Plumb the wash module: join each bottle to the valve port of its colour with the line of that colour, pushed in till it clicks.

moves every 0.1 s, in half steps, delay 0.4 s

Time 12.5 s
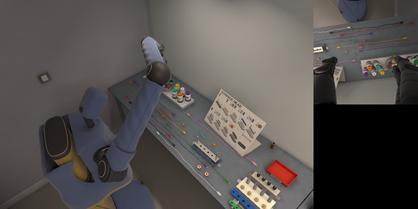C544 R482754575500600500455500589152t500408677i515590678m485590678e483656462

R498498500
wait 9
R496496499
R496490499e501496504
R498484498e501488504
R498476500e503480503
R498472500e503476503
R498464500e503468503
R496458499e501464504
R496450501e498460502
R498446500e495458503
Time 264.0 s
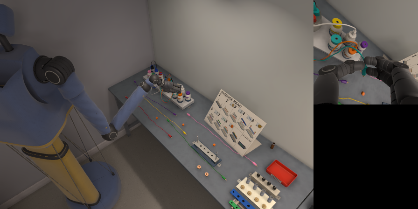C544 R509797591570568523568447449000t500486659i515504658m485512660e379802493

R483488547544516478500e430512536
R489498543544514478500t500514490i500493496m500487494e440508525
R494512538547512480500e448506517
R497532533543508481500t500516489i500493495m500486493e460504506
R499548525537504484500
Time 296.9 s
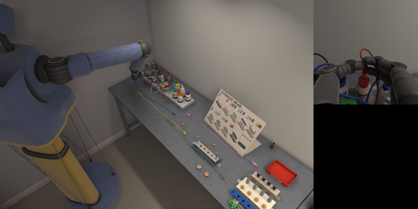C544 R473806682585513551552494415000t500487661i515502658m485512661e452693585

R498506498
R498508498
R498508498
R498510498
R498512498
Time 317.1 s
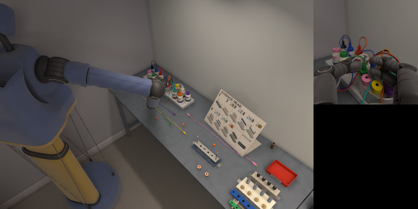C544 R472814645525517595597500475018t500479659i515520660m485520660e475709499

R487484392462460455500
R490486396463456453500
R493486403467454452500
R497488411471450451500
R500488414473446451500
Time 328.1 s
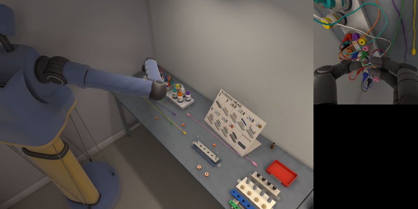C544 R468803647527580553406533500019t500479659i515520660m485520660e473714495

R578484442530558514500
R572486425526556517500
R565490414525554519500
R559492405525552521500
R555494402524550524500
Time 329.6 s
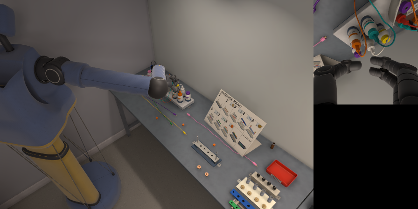C544 R512800601560574529496466594019t500479659i515520660m485520660e479677477

R462550408503546544500
R457558413499546543500
R454560418497544542500
R451564425494540540500
R452564431493536536500
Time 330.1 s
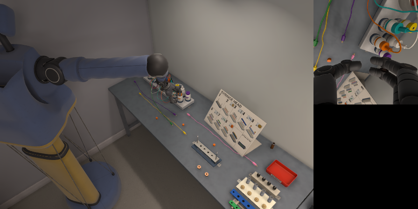C544 R507811575540590517547465581019t500479659i515520660m485520660e480654482

R458556446494528530500
R466550458495522524500
R478536474495514513500
R484528485497506507500
R492514493498502502500
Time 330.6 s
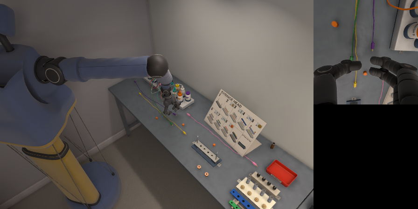C544 R494829554509600504582490557019t500479659i515520660m485520660e480660480

hold
hold
hold
hold
R497516497500498500500
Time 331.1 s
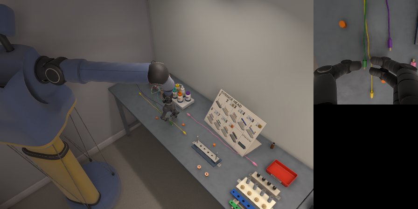C544 R490838549500600500587500549019t500479659i515520660m485520660e480668478

R499534494
R499542494
R500540498
R496530499
R496516499
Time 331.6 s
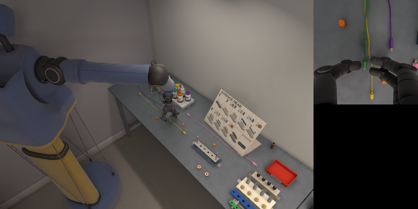C544 R490841549499600500587500550019t500479659i515520660m485520660e479673477

R498504498
hold
Rt500505500i500496500m500496500
Ri500495500m500495500
Rt500505500i500495500m500495500
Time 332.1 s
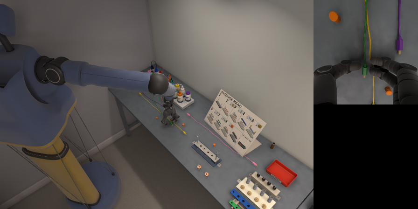C544 R490849549500600500587500550019t500479659i515520660m485520660e478682475

Rt500504500i500495500m500495500
Rt500503500i500495500m500495500
Rt500503500i500495500m500495500
Rt500498500i500495500m500501500
Ri500495500
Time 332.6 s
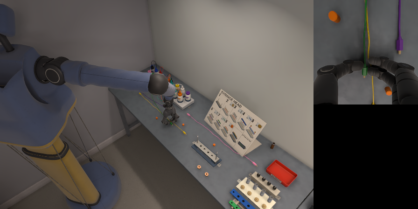C544 R490849549500600500587500550006t500485659i515513660m485514660e478682475

Ri500494500
Ri500494499
Rt500505498i500497498m500498499
Rt500514493i500492494m500491496
Rt500517490i500489492m500487494
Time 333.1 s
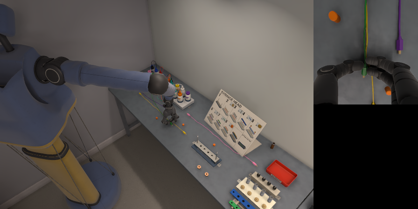C544 R490849549500600500587500550004t500483659i515507661m485513659e478682475

Rt500516490
Rt500516489i500490494m500486494
Rt500517489i500489494m500485494
Rt500518488i500489493m500485493
Rt500519487i500489493m500484493
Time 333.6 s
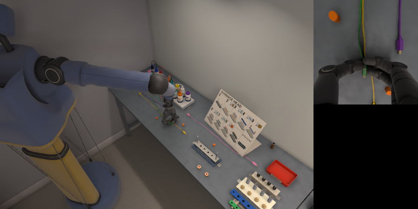C544 R490849549500600500587500550000t500486659i515503658m485513659e478682475

Ri500488492
Rt500520486m500483492
Ri500487491
hold
Rt500521485i500486491m500482492
hold
Rt500522484i500486490m500482491
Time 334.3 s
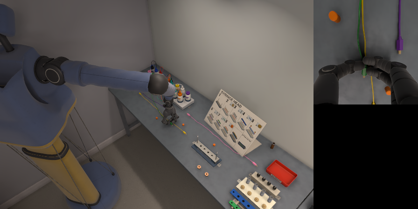C544 R490849549500600500587500550000t500486660i515502659m485512659e478682475

R498496498t500523483i500485489m500481490
R496480501
R493460508503500497500
R489432525509502494500
R481414543514506491500
R474410561518510488500
R469416572522510487500
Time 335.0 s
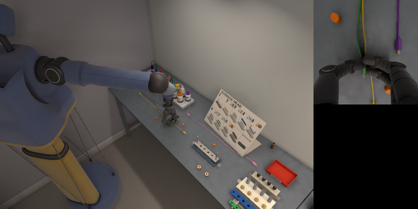C544 R490845550501600501587499550000t500486660i515502659m485512659e479677476

R466422579526512486500
R467428585530512485500
R468434587530512485500
R466438587530514485500
R463440594532514487500
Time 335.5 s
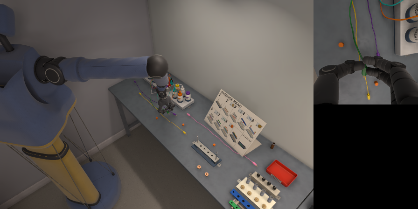C544 R484823567513598518589481540000t500487660i515502659m485512659e480655481

R463444594532514487500
R465446595534514488500
R465450595536514488500
R464452600537514490500
R466456597537514492500
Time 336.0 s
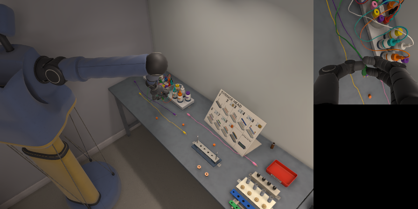C544 R475806593529587541590461520000t500487660i515502659m485512659e480656480

R466458597539514492500
R467464595537514492500e482640492
R471468594538512494500e472654494
R474472587536510496500
R475474583536510496500
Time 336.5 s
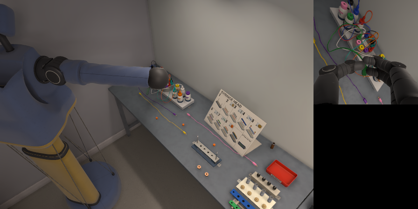C544 R467794620542567561587451493000t500487660i515502659m485512659e479680477

R477480583536510498500
R477484585537510500500
R478490589539510500500e435644551
R479494591541510501500
R481506594542508505500
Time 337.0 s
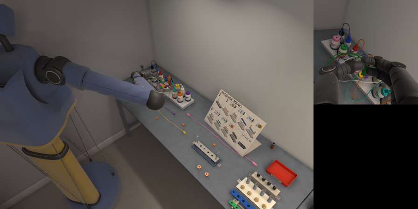C544 R460786646551543574584458467000t500487660i515501659m485512659e469721479

R484522596543508511500e415620572
R490542584540508514500e421600568
R495560562534506513500e430578554
R498566537523502509500e446554534
R499560516511500506500e465534518
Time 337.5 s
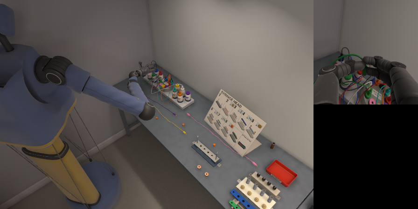C544 R457787670555521580583477449000t500487660i515501659m485512659e449757496

R499550504505500503500e478522511
R498536498
R498518498
R496504499500500500500
R498498498
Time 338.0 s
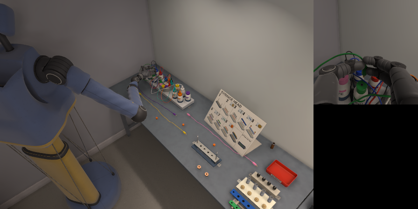C544 R457802680557512582582494444000t500487660i515501659m485512659e436770505

hold
hold
hold
R498498498502500500500
R498502498508500498500
R498506498508500498500
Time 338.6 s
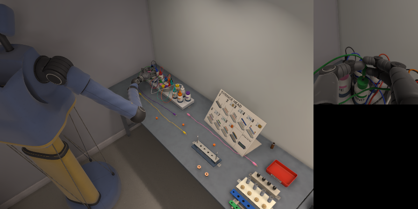C544 R456805680557512582582494444000t500487660i515501659m485512659e435771506

R498506498506500499500
R498504500504500499500
R498508498
R498508498502500500500
R496508499
R496506499
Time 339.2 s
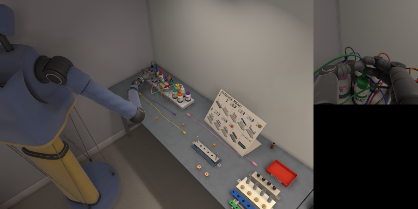C544 R457807680557507582582496444000t500487660i515501659m485512659e433773506

R498510498
R498512498
R498514498
R500516498
R498520498e499500506
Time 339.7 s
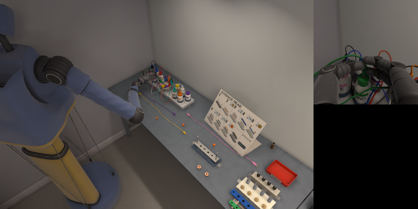C544 R456809680557506582582497443000t500487660i515501659m485512659e431775506

R498520498e499500506
hold
hold
hold
R498504500
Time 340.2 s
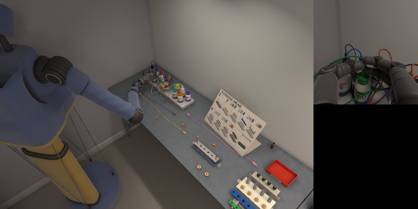C544 R456811680557506582582497443000t500487660i515501659m485512659e431775507

R498498500t500518487i500491493m500485493
Rt500504495i500506498m500498498
R498498500t500494499i500516501m500506501
Rt500493499i500517501m500507501
Rt500493500m500507502
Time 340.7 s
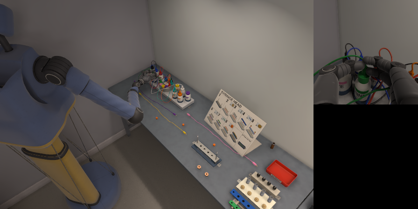C544 R456811680557507582582497443000t500487660i515501659m485512659e431775507

Ri500505501m500505502
R495494497t500499500
Rt500501500
Rm500501500
Rm500499499
